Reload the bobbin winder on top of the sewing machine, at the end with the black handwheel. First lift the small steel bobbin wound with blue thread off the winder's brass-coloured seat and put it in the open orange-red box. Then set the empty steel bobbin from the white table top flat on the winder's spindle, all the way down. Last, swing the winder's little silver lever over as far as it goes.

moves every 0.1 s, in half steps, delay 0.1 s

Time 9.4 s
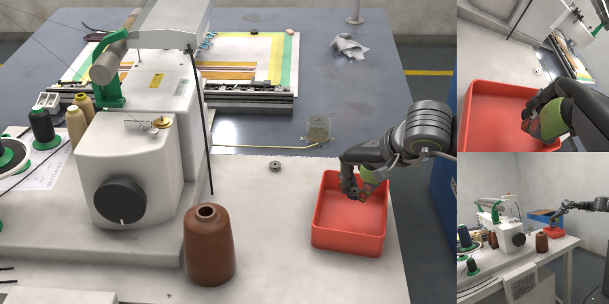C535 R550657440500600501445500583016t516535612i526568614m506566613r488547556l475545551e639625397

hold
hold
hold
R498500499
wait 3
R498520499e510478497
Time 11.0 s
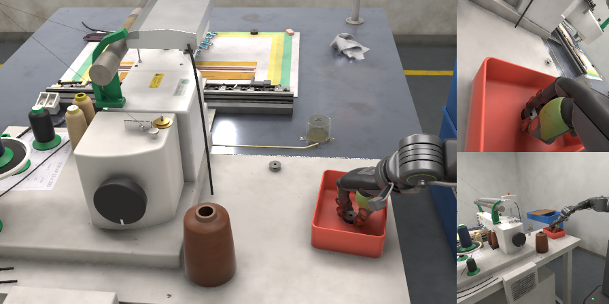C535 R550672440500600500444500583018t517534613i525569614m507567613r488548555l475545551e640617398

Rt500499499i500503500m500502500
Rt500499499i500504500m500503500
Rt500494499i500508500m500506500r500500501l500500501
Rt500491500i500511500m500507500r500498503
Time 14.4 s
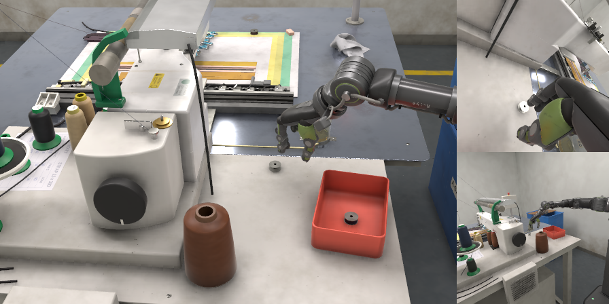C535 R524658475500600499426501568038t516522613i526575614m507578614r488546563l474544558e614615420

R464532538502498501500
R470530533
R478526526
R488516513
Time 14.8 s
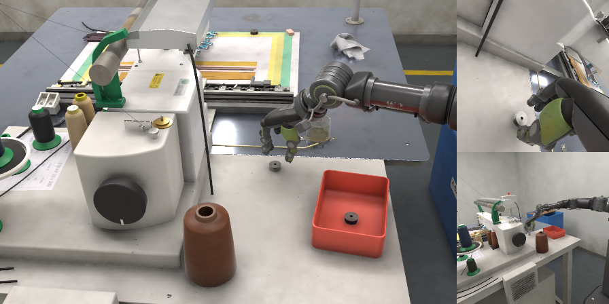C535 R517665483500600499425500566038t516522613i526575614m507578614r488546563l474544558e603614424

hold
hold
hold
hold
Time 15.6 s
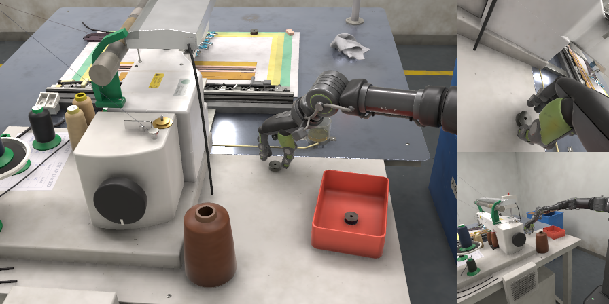C535 R517670484500600500425500566033t516525613i526573614m507575614r488546563l474544558e601614424

R500514497t501507499i500496500m500497500r500500499
Rt500502500i500499500r499500500
Rt501507498i500497499m500497499
R500504500t501515496i499493499m500493498r500500498l500500498
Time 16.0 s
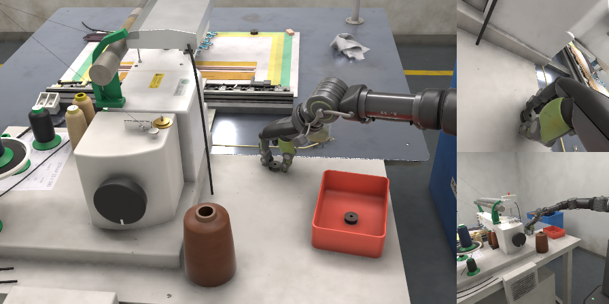C535 R517673484500600500425500566026t516529613i526570614m507572614r488546563l474544558e600614424

Rt502521492i499490498m499490497
Rt502517494r500500498
Ri499489498r500500498l501500498
Rr500500498
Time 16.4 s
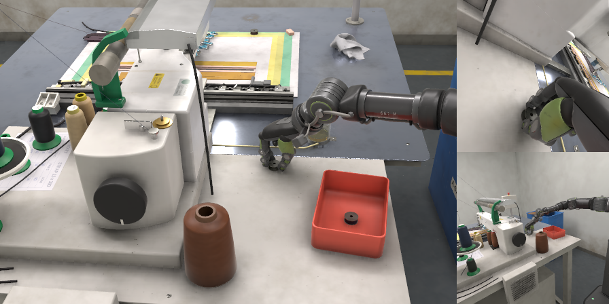C535 R517673484500600500425500566017t516535612i526569613m506567613r488546561l474544556e600614424

Rr500500498l500500498
Rt503515495r500500498l500500498
hold
Rr500500498l500500498
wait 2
R501482496i498489498r500501498l500501499
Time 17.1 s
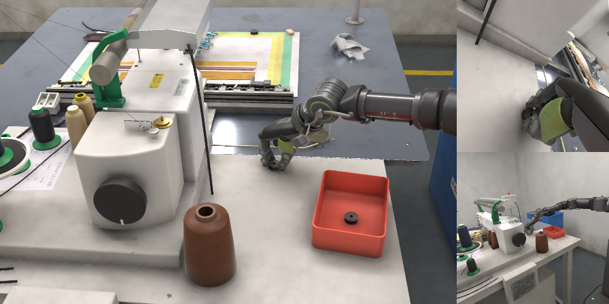C535 R517673484499600500425500566017t516535612i526568614m506567613r488546557l475544552e600614424

R499462492
R493448482t504517494i498487498m500493499
R489444472
R483442457
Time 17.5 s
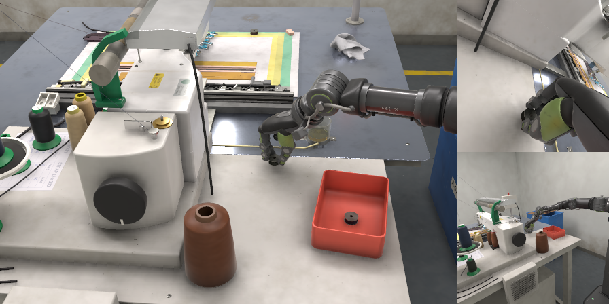C535 R516667483500600500425500566017t516534612i525568614m506567613r488547556l474545551e602614424

R478438446
R475438443
R474442445
R468442446
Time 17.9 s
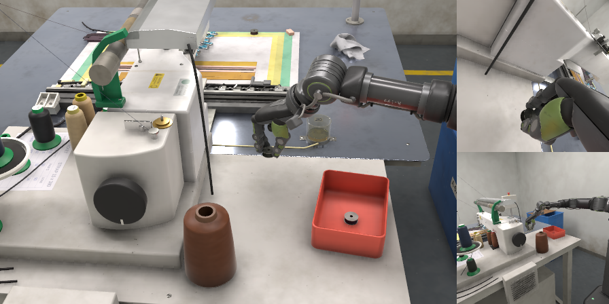C535 R513655473500600500425500566017t516534613i525568613m506566614r488547556l474545551e603614424

R462440444
R454434438
R450430434
R446432436
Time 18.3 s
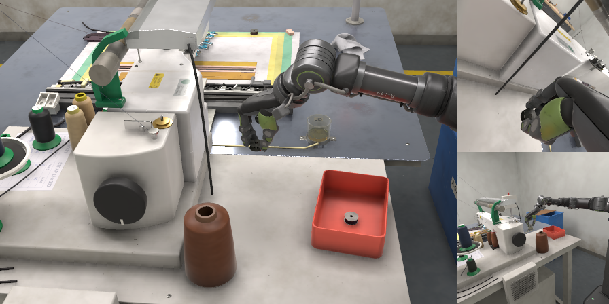C535 R505643462500600500425500566017t516534613i525568613m506566614r488547556l474545551e599613425

R446434439
R448440446
R454450455
R456456462
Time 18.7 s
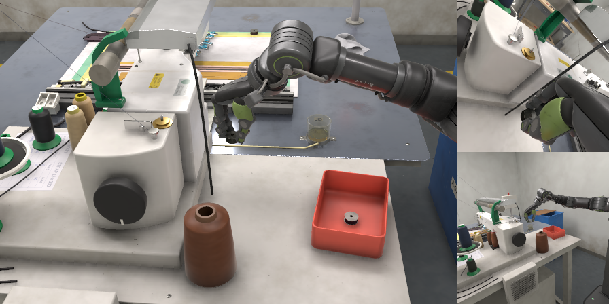C535 R494630450500600500425500566017t516534613i525568613m506566614r488547556l474545551e588609426

R461460468
R462462474
R463466479
R462472487
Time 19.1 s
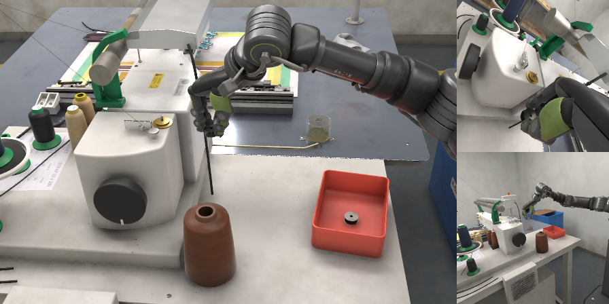C535 R486622444500600500425500566017t516534613i525568613m506566614r488547556l474545551e579606424

R466476492
R467480500t502518493r500501499e461494488
R468484509502500501500
R464488521
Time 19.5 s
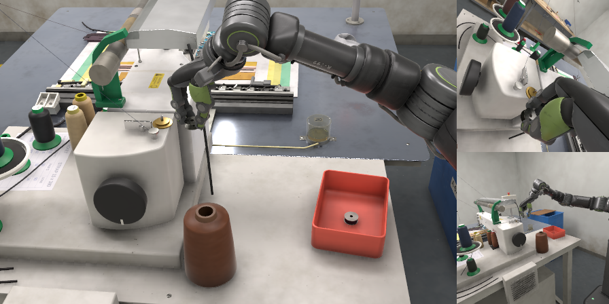C535 R479617442500600500425500566017t516534612i525568613m506566614r488547555l474545551e570603422

R460490530
R457494533
R459500534
R467508530
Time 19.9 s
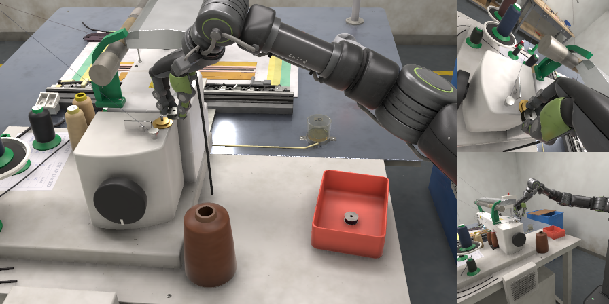C535 R470615448500600500425500566016t515534612i525567613m506566614r488548555l474545551e561600418

R477514523
R489510512
hold
hold
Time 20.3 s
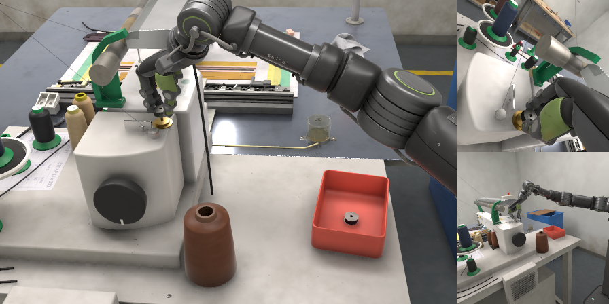C535 R465618453500600500425500566016t515534612i525567613m506566614r488548555l474545551e555599414

hold
hold
Rt505518493m500494497
R504496498
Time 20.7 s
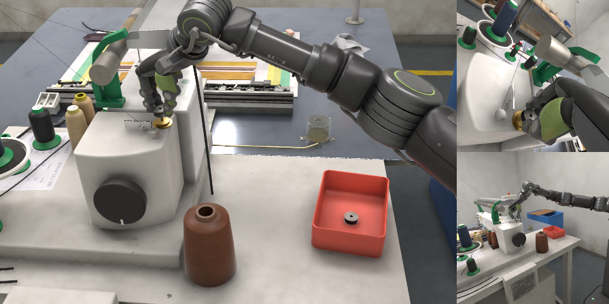C535 R465617453500600500425500566016t515534612i525567613m506566614r488548555l474545551e555599414

hold
hold
hold
R501500498
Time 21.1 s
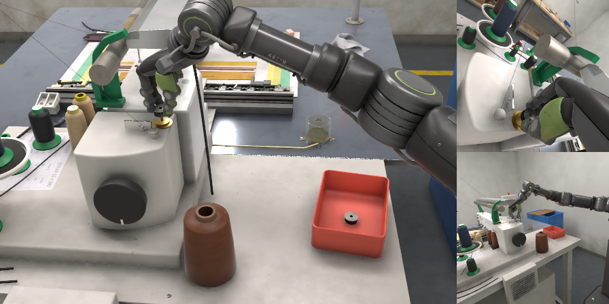C535 R465617453500600500425500566016t517534612i525568613m506566613r488548555l474545551e555599414

R501502498
R501504498
R502504497
R502506497
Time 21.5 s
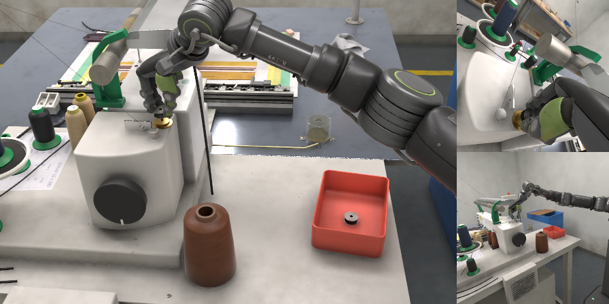C535 R465618453500600500425500566016t517534612i525568613m506566613r488548555l474545551e555599414

R502506497
Rt502518493
hold
hold
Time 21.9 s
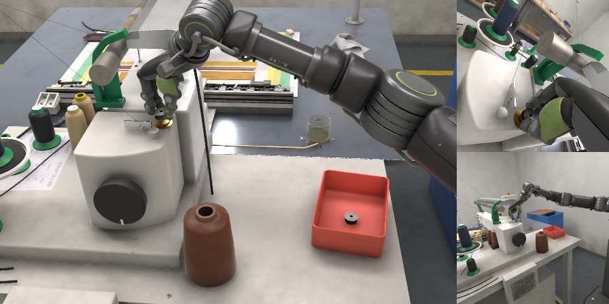C535 R465619453500600500425500566016t516534612i525568614m506566613r488548555l474545551e556600415

hold
hold
R501502498
R501506498
R501510498
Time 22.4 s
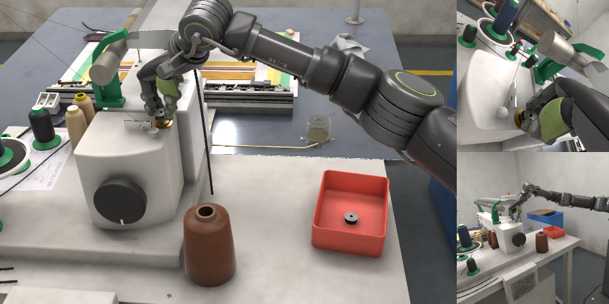C535 R465620453500600500425500566016t515534612i525568613m506566613r488548555l474545551e556600415

R501514498
R501516498
R501512498
hold
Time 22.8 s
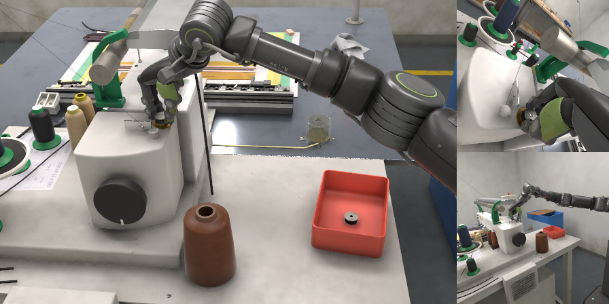C535 R465621453499600500425499566016t515534612i525567613m506566613r488548555l474545551e556601415

hold
R501502498t503513496i499491498m500495499
R501498498t501504499i500497500m500498500
R501496498t500499500i500501500m500501500
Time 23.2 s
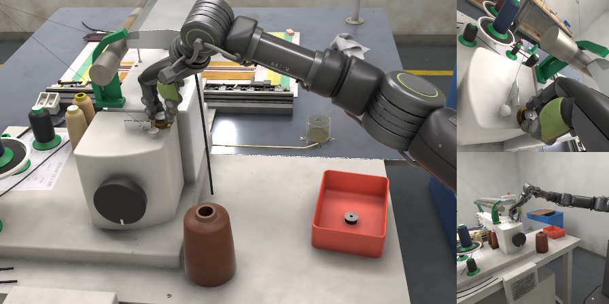C535 R465621453499600500425499566017t515534612i525568613m506567613r488548555l474545551e557601415

R501496496t500499500
R497498490t500499499i500502500m500502499
R492498487t500498500i500502500m500502500
R491498483t500494500i500506500m500506500r500500501l500500501
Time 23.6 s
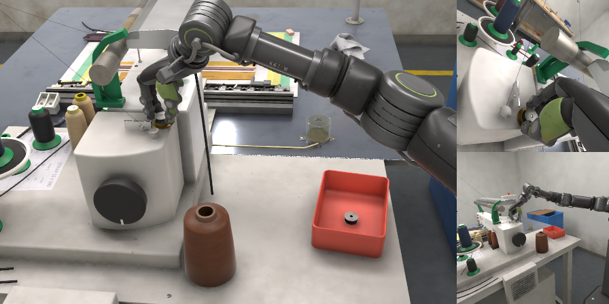C535 R465621453500600500425500566022t515532612i525570614m506569613r488548555l474545551e556601415

R489498482t501487501i500511500m500514501l500498502
R489498482t501483501i500515500m501521500r500499505l500499504
R491498483t501483501i500515499r500499503
R492498484m501509500r500499505l500500502
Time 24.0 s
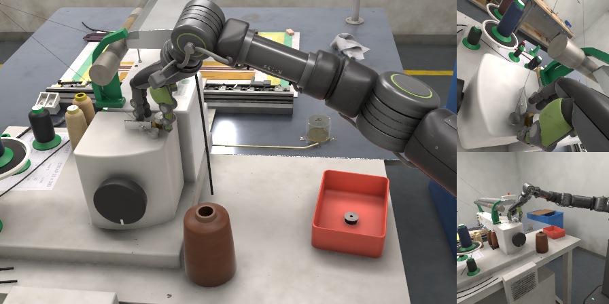C535 R462621449500600500425500566051t516518613i525583613m506586614r488547558l474544554e554600414

R493498482r500499504l500501503
R495496481r500499504l500500503
R497496480i500501500
R499496479r500500501
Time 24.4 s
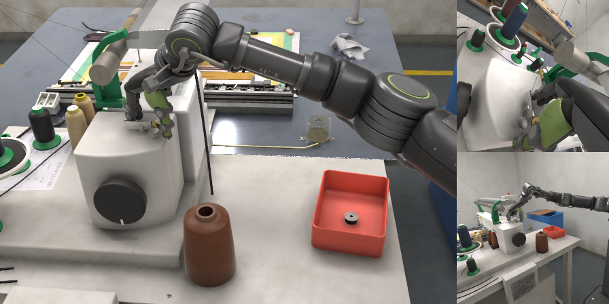C535 R460621446500600500425500566065t516510614i525590613m507592614r488546563l474544557e553600413

R500498480
R498498476
R499496472
R497496468i502496501
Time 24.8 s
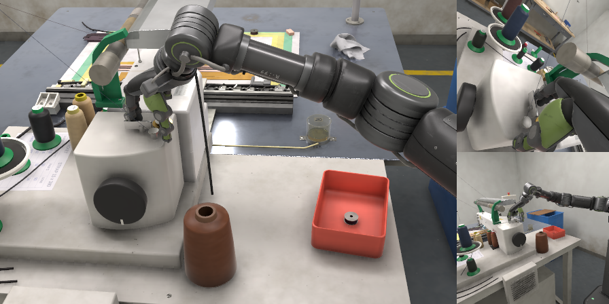C535 R461621444499600500426499567067t516509614i523594611m507592614r488546563l474544558e554600413

R497496470i503495501
R498496476i503494502
Ri503492502
R500498487i503490502
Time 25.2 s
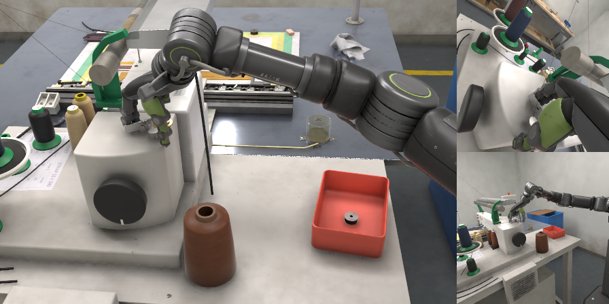C535 R460621441499600500426499567069t516509614i524596611m507592614r488546563l474544558e554600414

Ri504489502
Ri504488502
R500498487i504488502
R503494500i503487502
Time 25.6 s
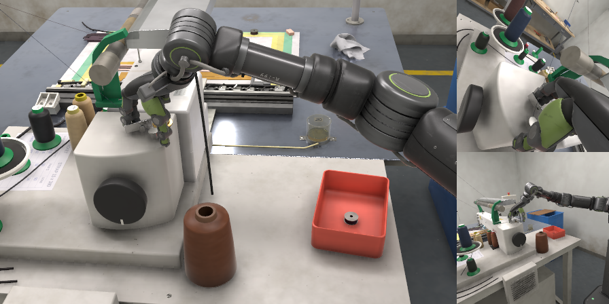C535 R460621441499600500426499568068t516509614i525595611m507592614r488546563l474544558e554600414

R505488514
R508474516i502488502
R512460511i500491501
R514452501500498500500
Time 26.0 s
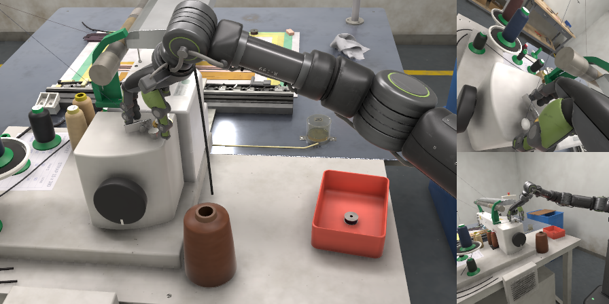C535 R460619444500600500425500567063t516509614i528585613m507592614r488546563l474544558e553599413

R514450495t500499500i498503500
R520454487i498509499
R526456479t500498500i498510499m500502501
R537456471t500497500i499507499
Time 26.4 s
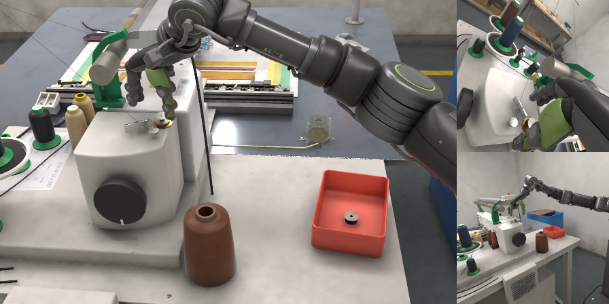C535 R464609443500600500425500566065t516509614i526588613m507592614r488546563l474544558e554596412

R546454462t500498500i500504499m500501500
R553454457t500497499i500503499m500502499e531502519
R556454452
R550462458t500498500
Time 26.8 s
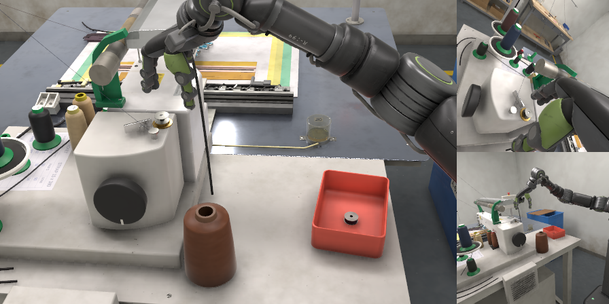C535 R473600436499600500425499566071t516506613i526591612m507594614r488546563l474544558e560595416

R540468467
R523482480
R510492490
hold
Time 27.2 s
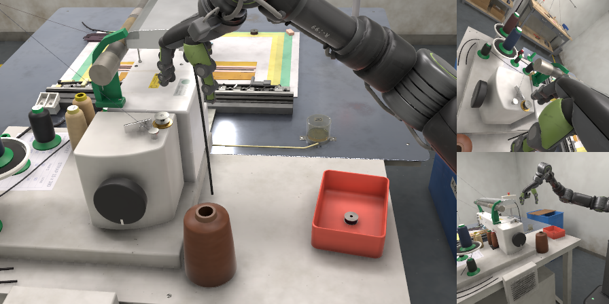C535 R480595430500600500425499566073t516504613i525591612m507595614r488546563l474544558e564594418

hold
hold
hold
hold
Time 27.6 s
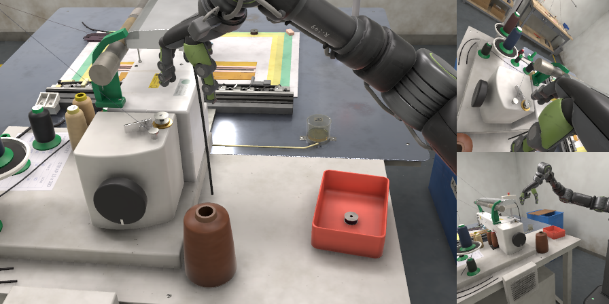C535 R480595431500600500425500566073t516504613i525591612m507595614r488546563l474544558e564594418

hold
hold
hold
hold
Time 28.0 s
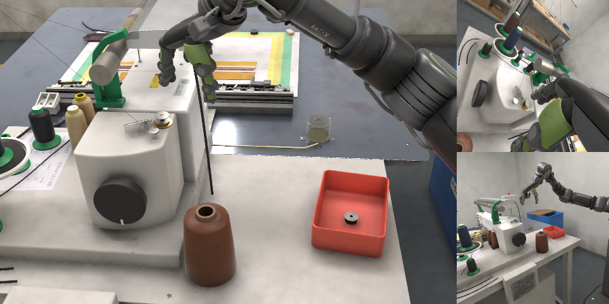C535 R480595431500600500425500566073t516504613i525591612m507595614r488546563l474544558e564594418

hold
hold
hold
hold
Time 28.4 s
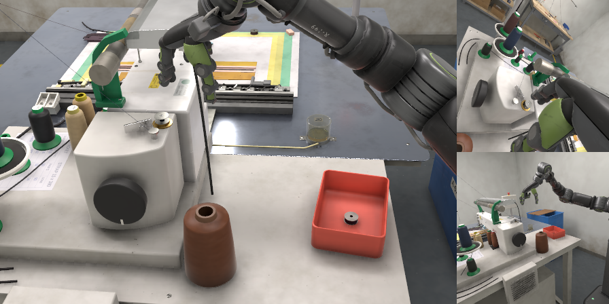C535 R480595431500600500425500566073t516504613i525591612m507595614r488546563l474544558e564594418

hold
hold
hold
hold
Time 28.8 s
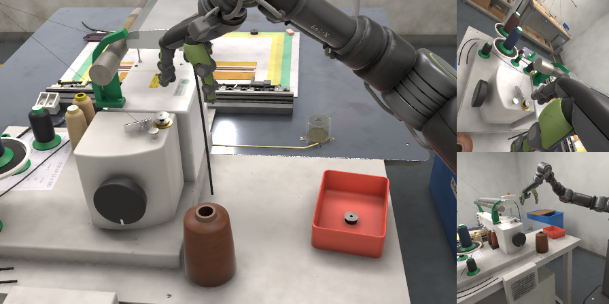C535 R480595431500600500425500566073t516504613i525591612m507595614r488546563l474544558e564594418

hold
hold
hold
hold
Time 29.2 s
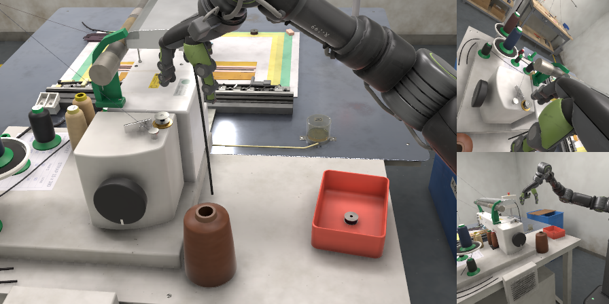C535 R480595431500600500425500566073t516504613i525591612m507595614r488546563l474544558e564594418

hold
hold
hold
hold
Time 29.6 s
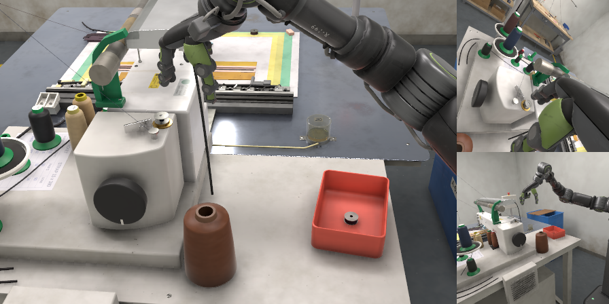C535 R480595431500600500425500566073t516504613i525591612m507595614r488546563l474544558e564594418

hold
hold
hold
hold
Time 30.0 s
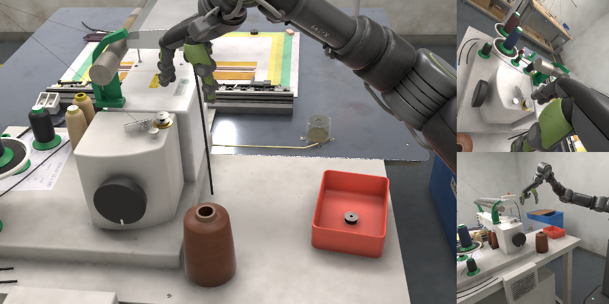C535 R480595431500600500425500566073t516504613i525591612m507595614r488546563l474544558e564594418

hold
hold
hold
hold
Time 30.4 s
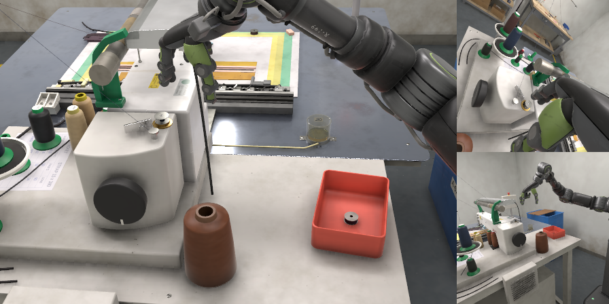C535 R480595431500600500425500566073t516504613i525591612m507595614r488546563l474544558e564594418

hold
hold
hold
hold
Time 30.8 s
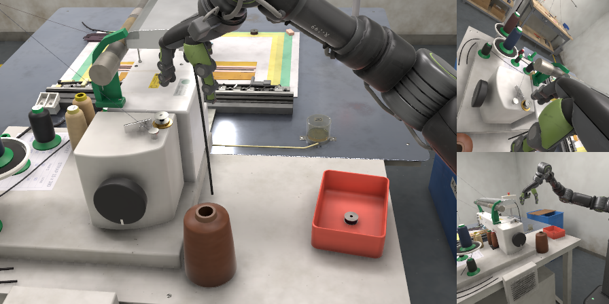C535 R480595431500600500425500566073t516504613i525591612m507595614r488546563l474544558e564594418

hold
hold
hold
hold
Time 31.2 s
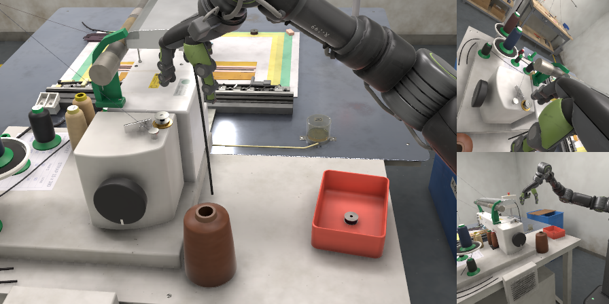C535 R480595431500600500425500566073t516504613i525591612m507595614r488546563l474544558e564594418

done
